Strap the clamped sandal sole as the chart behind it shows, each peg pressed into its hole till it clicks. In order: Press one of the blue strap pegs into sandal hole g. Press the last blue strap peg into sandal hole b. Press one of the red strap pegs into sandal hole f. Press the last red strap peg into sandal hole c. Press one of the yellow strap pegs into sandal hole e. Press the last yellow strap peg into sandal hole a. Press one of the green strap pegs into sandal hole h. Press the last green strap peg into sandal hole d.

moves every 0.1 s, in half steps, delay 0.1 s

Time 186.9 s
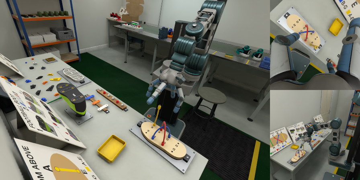C534 R539604381475593473426500567131t500426657i624500638m500576658r376500638e598513455

R497526494t500513500m500488500
R495524493t500512500m500489500
R495524493t500512500m500489500
R496522496t500512500m500488500
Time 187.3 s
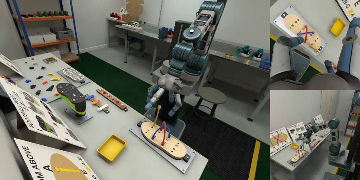C534 R538610379475593473426500567103t500441657i624500638m500563658r376500638e595513451

Rt500512500m500488500
R501504501t500512500m500488500
Rt500512500m500488500
Rt500512500m500488500
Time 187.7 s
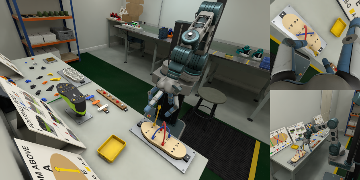C534 R537612378475593473426500567074t500456658i624500638m500549658r376500638e593514449

Rt500512500m500487500
R502502504t500512500m500487500
Rt500512500m500487500
Rt500511500m500487500
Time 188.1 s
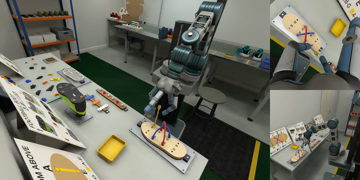C534 R537612378475593473426500567047t500469658i624500638m500536658r376500638e593514449

Rt500506500m500487500
Rt500504500m500494500
Rm500498499
Rt500505498i499500501m500494497r501500501
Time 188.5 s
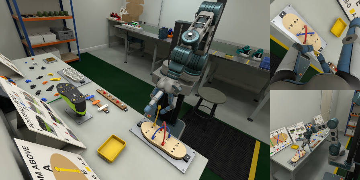C534 R537612379475593473426500567023t500480658i624500638m500522658r376500638e593514449

Rt500500499i500500499m500498500r501500500
Rt500505500i500500499m500496500r500500499
Rt500503501i501500499m500497501r499500499
Rm500496501
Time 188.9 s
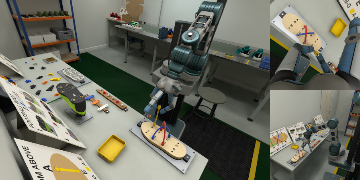C534 R537612379475593473426500567016t500484657i623500638m500518657r377500638e593514449

Rt500505500m500496500
Rt500505500m500495500
Rt500505500m500494500
Rt500505500m500495500
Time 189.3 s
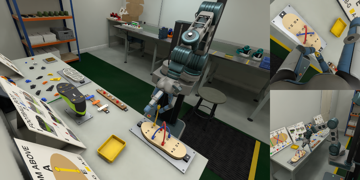C534 R537612379475593473426500567005t500489658i625500638m500514658r375500637e593514449

Rt500506500m500494500
Rt500507499m500493499
Rt500508495i498500502m500488494r502500502
Rt500515491i493500506m500478487r507500506
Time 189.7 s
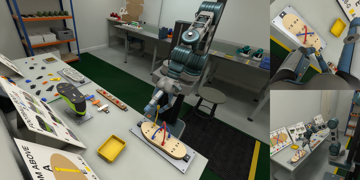C534 R537612378475593473426500567003t500490660i624500638m500513660r375500638e593514449

Rt500521488m500471482
Ri493500506r507500506
Rt500521488i493500505r507500505
Ri493500505r507500505
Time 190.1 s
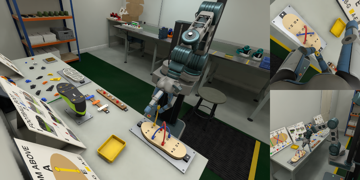C534 R537612378475593473426500567003t500490660i618500643m500512659r382500643e593514449

Ri493500505r507500505
Ri493500505r507500505
Ri493500505r507500505
Ri493500504r507500504
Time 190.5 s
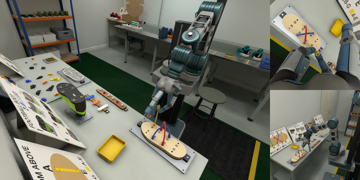C534 R537612378475593473426500567003t500490660i610500649m500512659r390500649e593514449

Ri496500502
hold
Ri497500502r504500502
Ri496500502r504500502
Rr504500502
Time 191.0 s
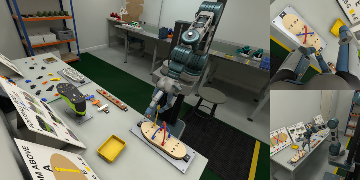C534 R537612378475593473426500567003t500490660i603500653m500512659r398500654e593514449

Ri499500500r503500501
R496506499503502497500i499500500r503500501
R488508492505504494500i498500501
R478514482510506490500i497500501
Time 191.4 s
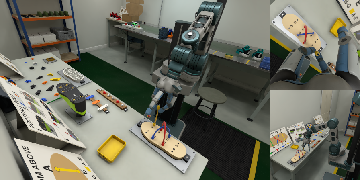C534 R537612378475593473426500567003t500490660i600500655m500512659r402500655e593514448

R472520477516510485500
R472524474519512482500
R475526474518512481500
R478528477518512481500
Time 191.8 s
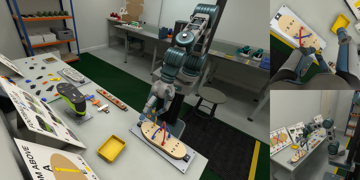C534 R532614374482597482430500571003t500490659i597500656m500512659r403500656e583517438

R481528480518512481500
R484528482515512481500
R488530486515510481500
R493530490513510482500
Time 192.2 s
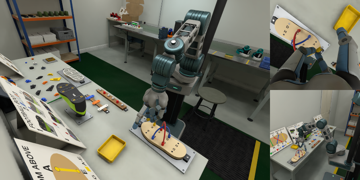C534 R527619369497600497437500578002t500490659i597500656m500512659r403500656e571523426

R497532494512510484500
R503534503511508485500
R509536511509508487500
R516534518507506490500
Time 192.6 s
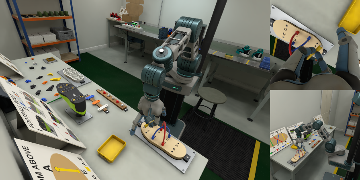C534 R526626367509599507443500582002t500490660i597500656m500512659r403500656e561529418

R521528522503504494500
R521520525500502497500
R519516523e497516492
R515510516
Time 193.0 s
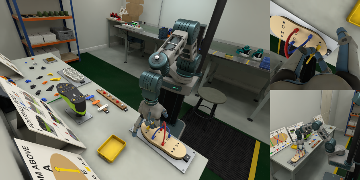C534 R530631371514598510446500584002t500490660i597500656m500512659r403500656e560530418

hold
R503502506
hold
hold
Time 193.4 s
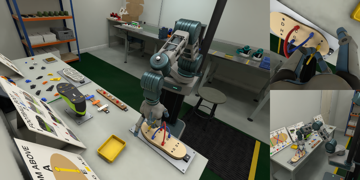C534 R531633372515598509446500584002t500490660i597500656m500512659r403500656e561530419

hold
hold
R503506503
R504510501
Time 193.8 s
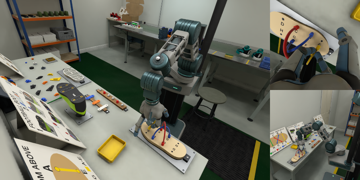C534 R531633372515598509446500584002t500490660i597500656m500512659r403500656e561530419

R504512501
R503512503
R503510503
hold
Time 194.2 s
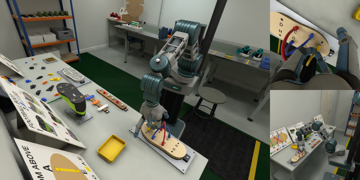C534 R531635372515598509445500584002t500490660i597500656m500512659r403500656e561531418

R503504503501500501500
hold
hold
hold
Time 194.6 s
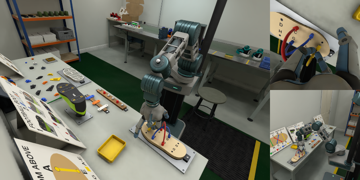C534 R531635372514598510445500584002t500490660i597500656m500512659r403500656e561531417

hold
R501504501500500500500
R501506499
R497506497
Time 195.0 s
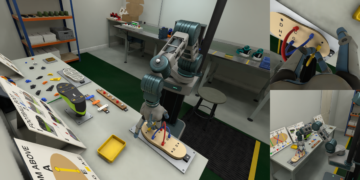C534 R531635372515598510446500584002t500490660i597500656m500512659r403500656e561532417

R497504497
R494504497
R494504497
R496504499
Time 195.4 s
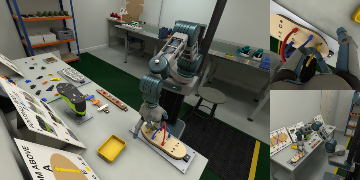C534 R530635371515598510446500584002t500490660i597500656m500512659r403500656e560532417

R497502500
R497502500
hold
hold
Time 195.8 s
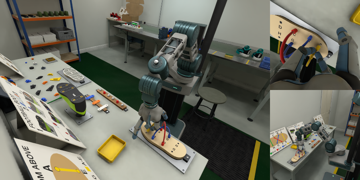C534 R530635370515598510445500584002t500490660i597500656m500512659r403500656e559533416

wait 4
R496502499
R491500495
R487500493
R487502493
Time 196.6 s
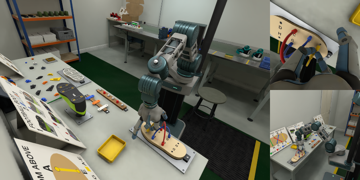C534 R529635370515598510445499584002t500490660i597500656m500512659r403500656e559533416

R488502492
R488504492
R486504492
R486506492
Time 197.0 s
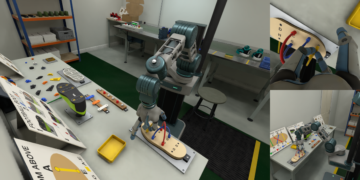C534 R527634369515598511445499584002t500490660i597500656m500511659r403500656e557534415

R487508491
R488508492
R491512495
R494514497
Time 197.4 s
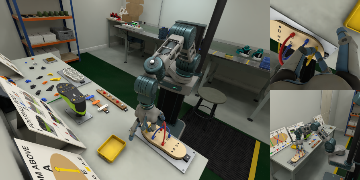C534 R525634367515598511445499584002t500490660i597500656m500511659r403500656e555535414

R496516499
R497520500
R497524500
R500522503
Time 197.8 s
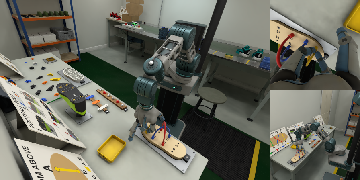C534 R525636367515598510446499584001t500492659i597500656m500512659r403500656e555536414

R502526504t500517490i501500500m500474485r499500500
R502530504t500513493i503500499m500480489r497500499
Rt500509496i507500497m500486494r493500497
Ri510500495m500487494r490500495
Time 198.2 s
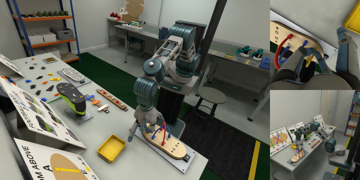C534 R525636367515598510445500584001t500492659i598500656m500512659r402500656e555536413

Ri511500494r489500494
Ri509500494r491500494
Ri506500496r494500496
R502522504
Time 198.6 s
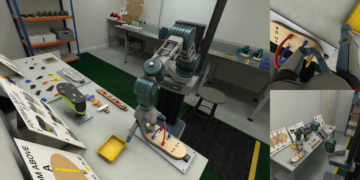C534 R525636367514598510445500584001t500491659i609500650m500512659r391500650e555536413

R503516506i501500500r500500499
R503512506i497500502r502500501
R503506506i497500502r504500502
R502502504t500506497i499500500m500491496r505500503
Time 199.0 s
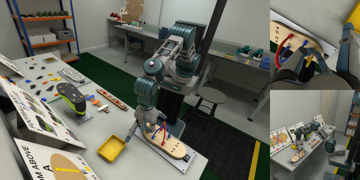C534 R525636367515598510445500584002t500491659i612500648m500512660r389500648e555535414

R502500504r500500501
Ri503500498r496500498
Ri503500498m500491496r495500497
Rt500501498i505500497m500495497r494500496
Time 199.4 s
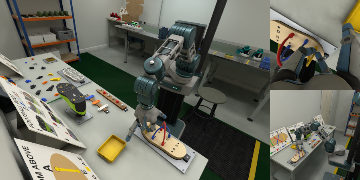C534 R525635368515598510445500584002t500491659i611500649m500512660r391500650e556535414

Rt500493499i508500493m500503498r495500496
Rt500488499i510500492m500509498r494500495
Rt500488499i508500493m500510498r494500495
R501500501r494500495
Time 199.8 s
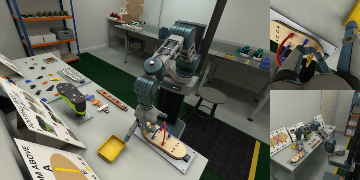C534 R525635368515598510446500584010t500485658i619500642m500515658r383500645e555535414

Rt500498500m500503500r495500495
Rr496500496
hold
hold
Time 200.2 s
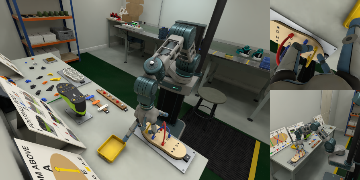C534 R525635367515598510446500584024t500478657i624500638m500522657r377500639e555535414

hold
R499486501
R497466500
R497444500497500503500
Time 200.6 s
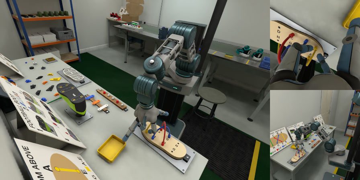C534 R524633367514598510445500584024t500479658i624500638m500522657r376500638e556534414

R497430500496500504500
R500418500495500509500
R500418500493500510500
R503432503495498509500
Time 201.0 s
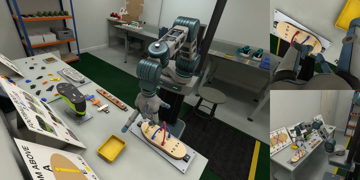C534 R523617366510599506446500584024t500479658i624500638m500522657r376500638e559528419

R502454504497500506500
R503480503
R503496503499500501500
hold
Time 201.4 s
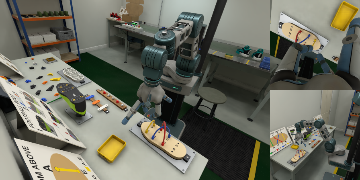C534 R524608366506600504445500584024t500479658i624500638m500522657r376500638e564524423

R502500504500500500500
hold
R503502503
hold
hold
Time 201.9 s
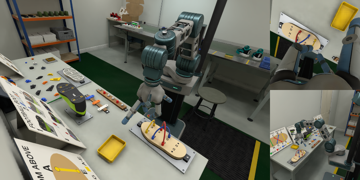C534 R524608367506600504445500584024t500479658i624500638m500522657r376500638e564524423

Rt500496501i499500501m500503501r501500501
Rt500479506i492500507m500521506r508500507
Rt500454506i481500514m500546506r519500514
Rt500444501i474500517m500560501r526500517
Rt500450494i477500513m500553494r523500513
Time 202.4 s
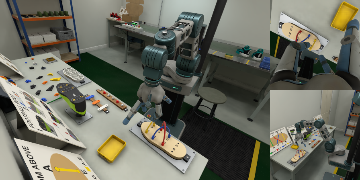C534 R524608367506600504445500584048t500466662i620500642m500532661r380500642e564524423

Rm500533493
hold
Rr503500501
hold
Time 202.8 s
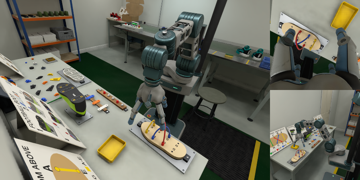C534 R524608367506600504445500584160t500407658i595500657m500592658r405500657e564524423

B501500497
B503500486
B507500471
R497502503 B510500456
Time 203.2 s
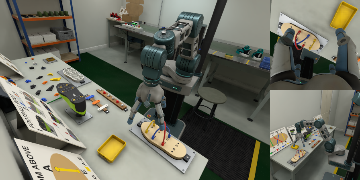C534 R522608367506600504446500584160t500407658i594500657m500593658r407500658e562524423

B513499444
R499502504 B515499436
B517499432
B517499430
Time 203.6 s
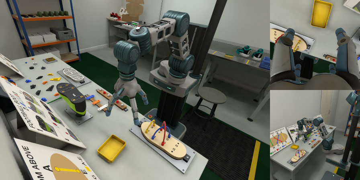C534 R496608375506600503461500592160t500407658i594500657m500593658r407500658e546524423

B517499431
B515499436
B513499445
B511499457
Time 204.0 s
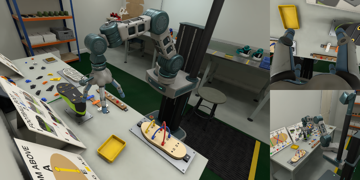C534 R467608392507600501481500598160t500407658i594500657m500593658r407500658e523525427

B509499469
R503498500 B505499483
R508494500 B503499501
R504500496 B507500519
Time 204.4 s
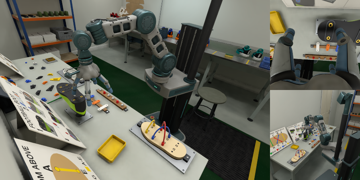C534 R452609401507600501492500600160t500407658i594500657m500593658r407500658e511526431

B515500536
R501500499 B523501551
R500500497 B527501561
R501500496 B529501565
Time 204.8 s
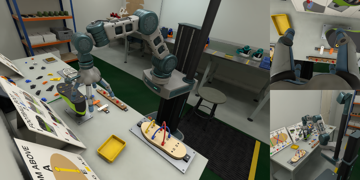C534 R457609387507600501482500598160t500407658i594500657m500593658r407500658e512526422

B527501562
B523501555
B517501540
B510500521
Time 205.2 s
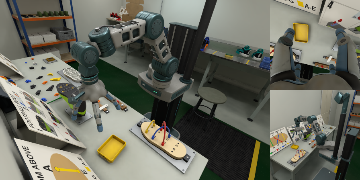C534 R468609361507600503465500594160t500407658i594500657m500593658r407500658e517526406

hold
R497498506
hold
hold
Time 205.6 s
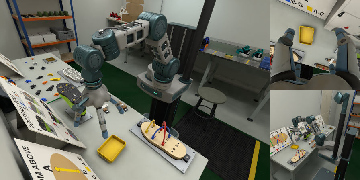C534 R471609356506600503461500592160t500407658i594500657m500593658r407500658e518526403

hold
hold
hold
R500500503t500501500i498500500m500499500r501500500
